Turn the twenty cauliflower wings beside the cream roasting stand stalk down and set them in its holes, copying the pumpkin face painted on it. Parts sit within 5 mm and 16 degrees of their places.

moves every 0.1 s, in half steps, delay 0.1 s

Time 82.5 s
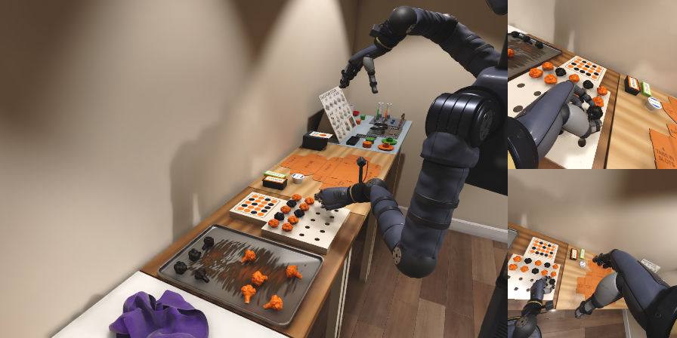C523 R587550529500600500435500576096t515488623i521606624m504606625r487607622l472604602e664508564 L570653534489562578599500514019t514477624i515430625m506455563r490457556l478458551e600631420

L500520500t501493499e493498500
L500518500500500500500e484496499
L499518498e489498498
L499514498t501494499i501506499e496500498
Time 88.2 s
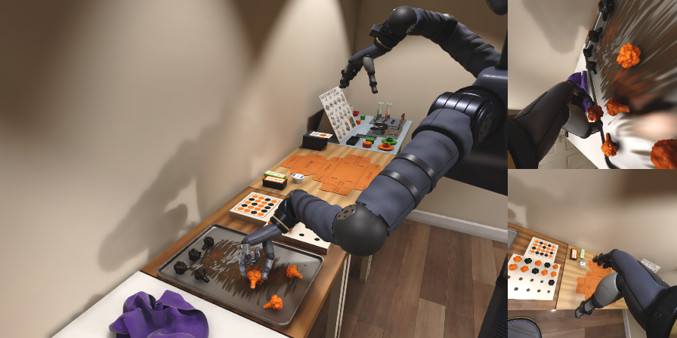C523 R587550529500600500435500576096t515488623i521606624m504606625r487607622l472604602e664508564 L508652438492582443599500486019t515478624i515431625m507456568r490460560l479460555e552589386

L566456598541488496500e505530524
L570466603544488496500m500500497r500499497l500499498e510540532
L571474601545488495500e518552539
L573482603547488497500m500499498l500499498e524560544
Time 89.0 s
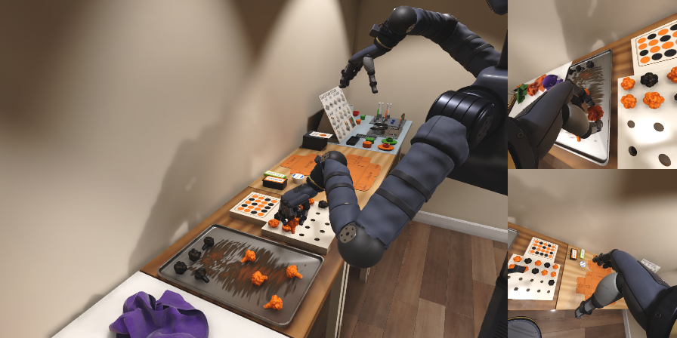C523 R587550529500600500435500576096t515488623i521606624m504606625r487607622l472604602e664508564 L539643485499600506600500504020t515478624i515431625m507455563r490458556l478458551e562612404

L574504605546488502500r500498499e556556558
L574512605544490503500e561550555
L574516602540490504500e562544557
L566520590530492504500e554536560
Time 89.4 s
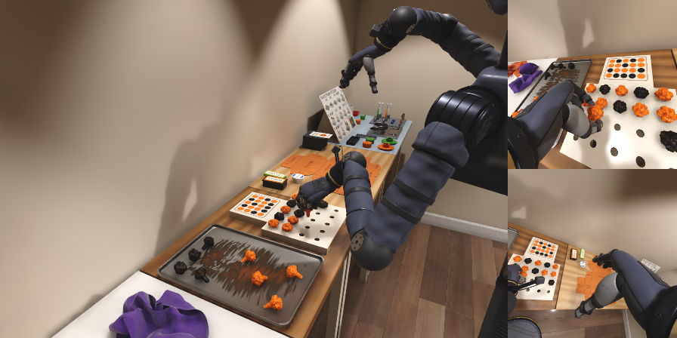C523 R587550529500600500435500576096t515488623i521606624m504606625r487607622l472604602e664508564 L556645511494592539599500514020t515478624i515431625m507455562r490457556l478458551e575623417

L554524577516496501500e543526558
L536526555506500501500e529514545
L523526535e518508529
L512520516
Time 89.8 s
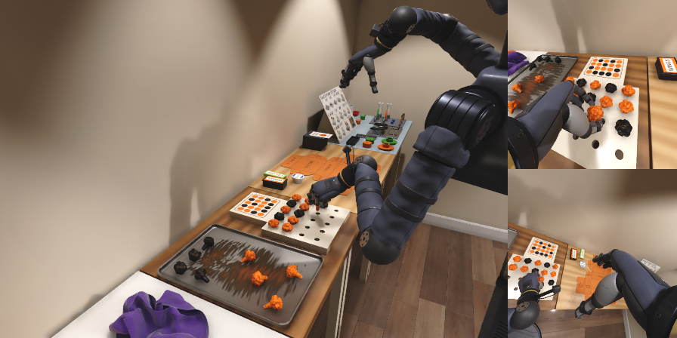C523 R587550529500600500435500576096t515488623i521606624m504606625r487607622l472604602e664508564 L563650523493590543599501514020t515478624i515431625m507455562r490457555l478458551e582627427

L503512505
L500506500
hold
hold
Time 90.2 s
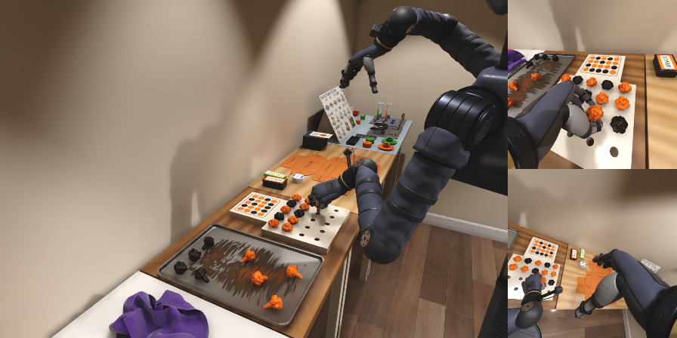C523 R587550529500600500435500576096t515488623i521606624m504606625r487607622l472604602e664508564 L563651523493590543599500514020t515478624i515431625m507455562r490457555l478458551e582627427

hold
L500508500
L501516502
L503520500
L500520500
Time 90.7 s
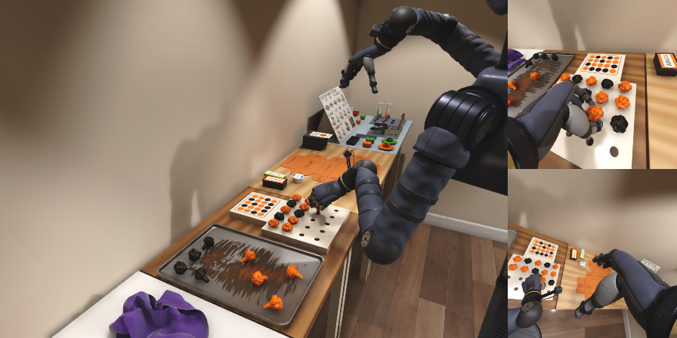C523 R587550529500600500435500576096t515488623i521606624m504606625r487607622l472604602e664508564 L564654523494590543599500514020t515478624i515431625m507455562r490457555l478458551e583627427

L500516500
L500512500t500493499i501507499
L500510500t500498500i500502500
L500508500t500501500i500499500
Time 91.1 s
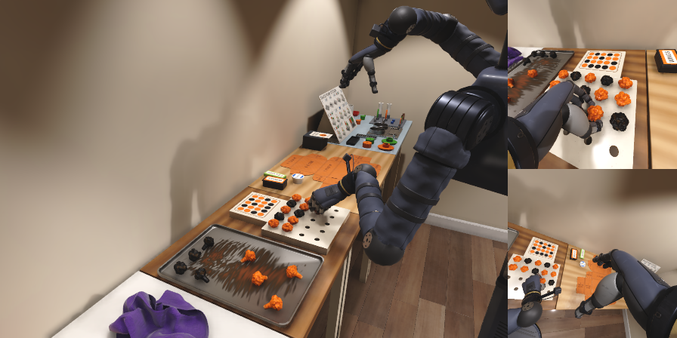C523 R587550529500600500435500576096t515488623i521606624m504606625r487607622l472604602e664508564 L563657523493590543599500514020t515478624i515430626m507455562r490457555l478458551e584627426

L502504499t500502500i500498500
L502502499t500503500i500497500
Lt500504500i500496500
Lt500505500i500494500m500501505r500502504l500502504
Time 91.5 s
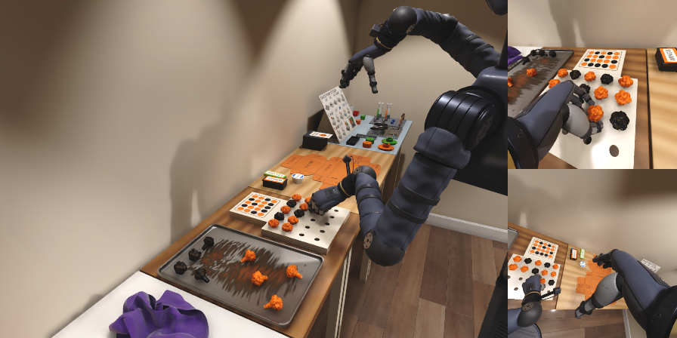C523 R587550529500600500435500576096t515488623i521606624m504606625r487607622l472604602e664508564 L564658523493590543599500514024t515481624i515427626m507455562r490457555l478458551e584627426

Lt500503500m500501506l500501503
Lm500500506r500502507l501502506
L499496498m500500506l501500503
L494476495m500500506r500500502l500500503
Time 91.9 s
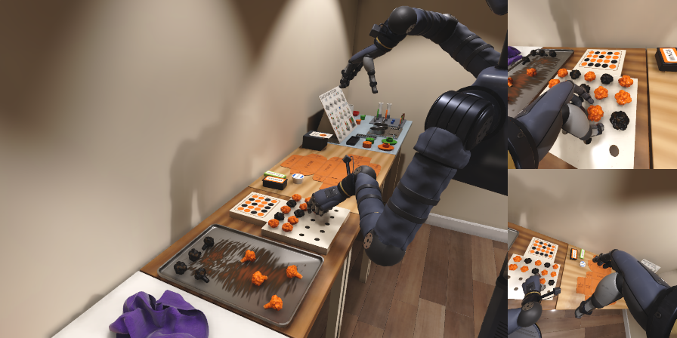C523 R587550529500600500435500576096t515488623i521606624m504606625r487607622l472604602e664508564 L563658523493590543599500514030t515484624i515422626m507456569r490459562l479460556e584627426

L485454486497504500500r500500502l500500502e475490493
L463446468482518498500r500500502e444476483
L441448451467534499500e418462474
L429458440455548502500r500500502l501500501e405448466
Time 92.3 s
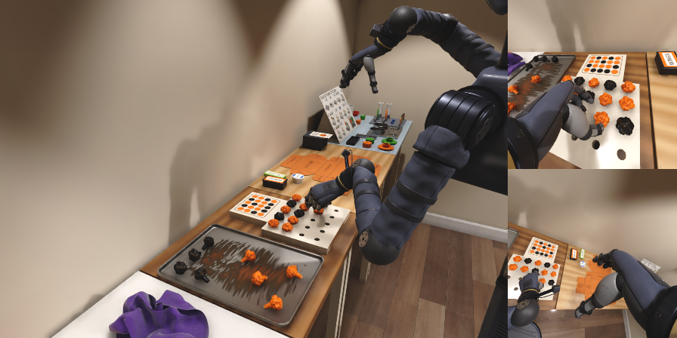C523 R588550529500600500435500576096t515488623i521606624m504606625r487607622l472604602e664508564 L558649518498593536600501505030t515484624i515422626m507456574r490459564l478460558e573623423

L423470437447556505500e406436464
L424482434446558511500r500501501e415430459
L427490431447558518500e428430453
L429498430448558524500e442430448
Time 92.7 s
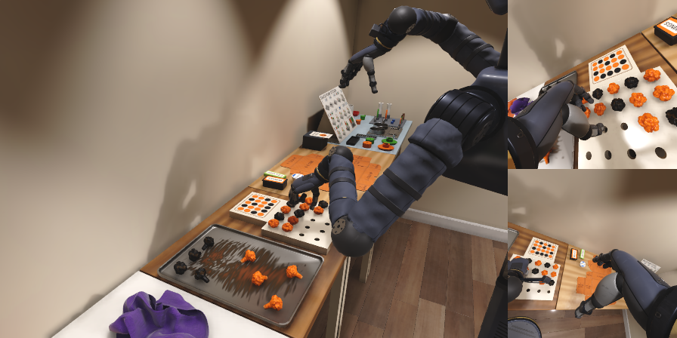C523 R587550529500600500435500576096t515488623i521606624m504606625r487607622l472604602e664508564 L542644502499600498594501465030t515484624i515422626m507456574r490460566l479460559e555608413

L429502430452556529500l500501501e452430446
L430510429457556533500
L429516427460558538500
L431520424464558543500
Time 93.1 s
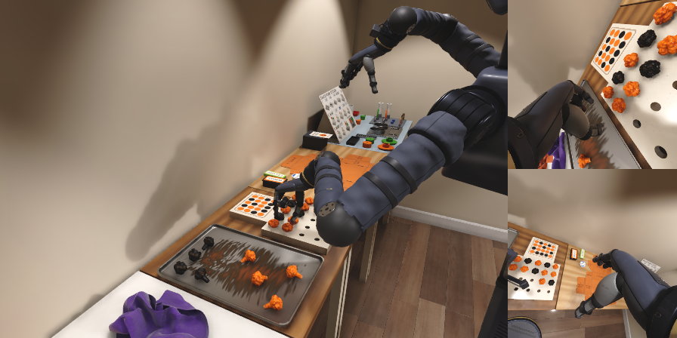C523 R587550529500600500435500576096t515488623i521606624m504606625r487607622l472604602e664508564 L523645484464588469566500425030t515484624i515422626m507456574r490460566l479461560e547594400

L433524422470554544500
L438530429481540533500
L442532438489524520500
L455532453497512510500
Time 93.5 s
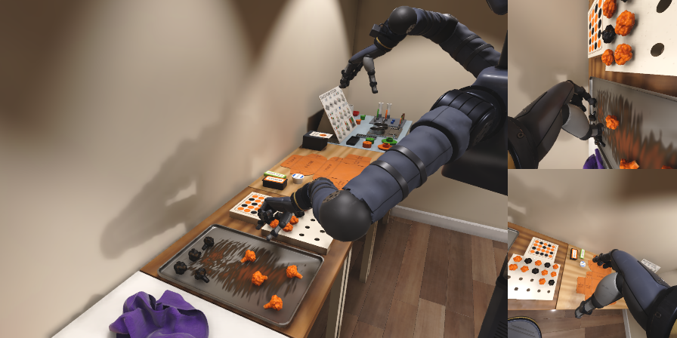C523 R587550529500600500435500576096t515488623i521606624m504606625r487607622l472604602e664508564 L510649470437572471541500409030t515484624i515422626m507456574r490460566l479461560e547581387

L469528470500504503500
L485520486
L495512496
L500506500
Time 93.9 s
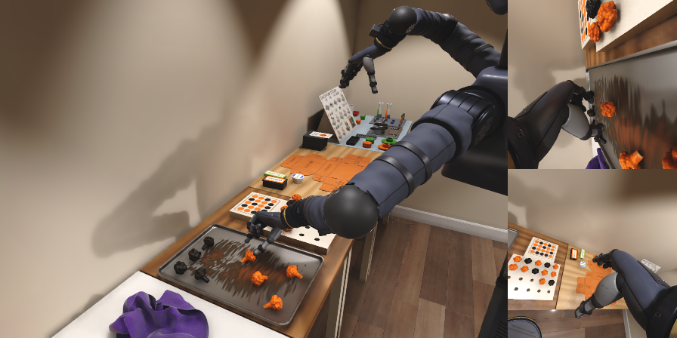C523 R587550529500600500435500576096t515488623i521606624m504606625r487607622l472604602e664508564 L504655464434570472538500408030t515484624i515422626m507456574r490460566l479461560e547580385

hold
hold
hold
L501516502500498500500
L501532502500496500500
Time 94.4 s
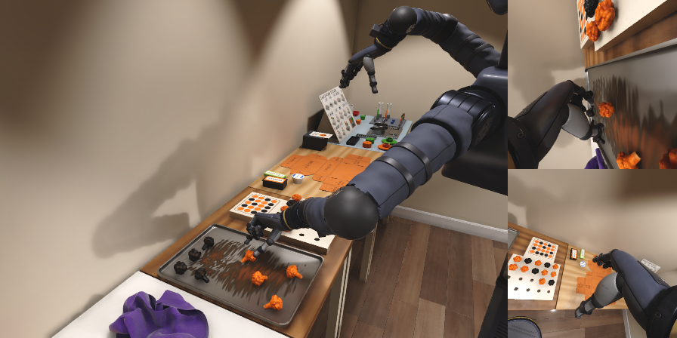C523 R587550529500600500435500576096t515488623i521606624m504606625r487607622l472604602e664508564 L504656464434570472539500408030t515484624i515422626m507456574r490460566l479461560e547581386

L500534500
L500528500t500496500i500505500
L500520500t500488500i500513500
L500510500t500488500
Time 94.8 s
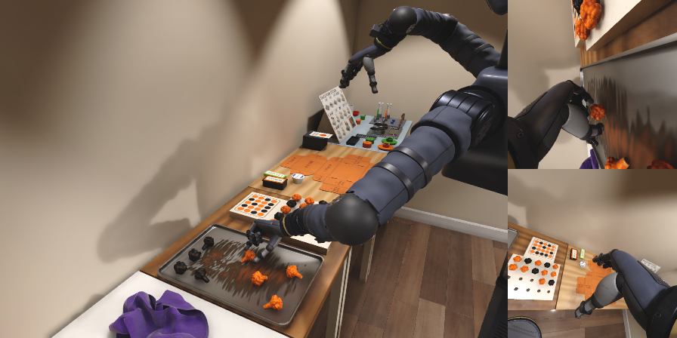C523 R587550529500600500435500576096t515488623i521606624m504606625r487607622l472604602e664508564 L504662464435570471540500408027t515483624i515424626m507456574r490460566l479461560e549586387

L500502500t500490500i500507500
Lt501499499i501505498l500500499
Lt501495498i502510497m500500498r500499498l500499498
Lt501493498i502511497m500500497r500500497l501500497
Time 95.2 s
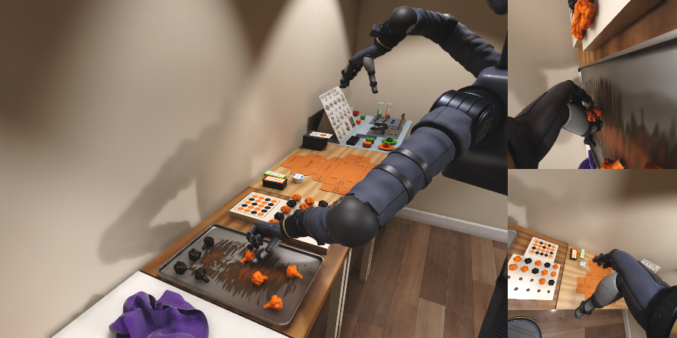C523 R587550529500600500435500576096t515488623i521606624m504606625r487607622l472604602e664508564 L504663464434570471540500408021t515479625i515430626m507456574r490460566l479461559e549586387

L500498500t501490498r500500497l501499497
L505478504m500500497r500500497
L511456509502500496500m500500497r500500497l501499498
L527438525507502483500m500500497r500500497l500500498
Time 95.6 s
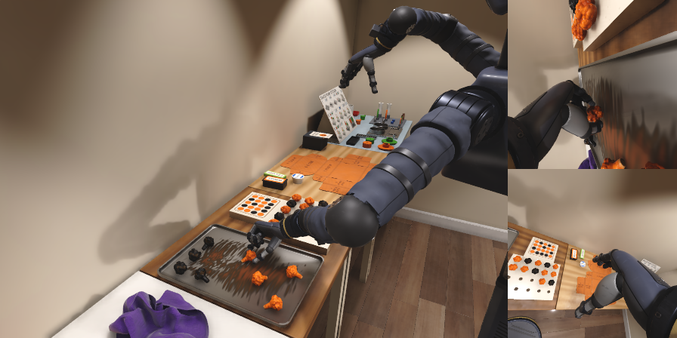C523 R587550529500600500435500576096t515488623i521606624m504606625r487607622l472604602e664508564 L505660465435570471540500408020t515479624i515431625m507456570r490460562l479460556e548583386

L544432542514504468500
L560438558519506455500m500500497r500500497l500500498e480454499
L572450567521506446500
L577462571521506443500m500500497r500499498l500499498
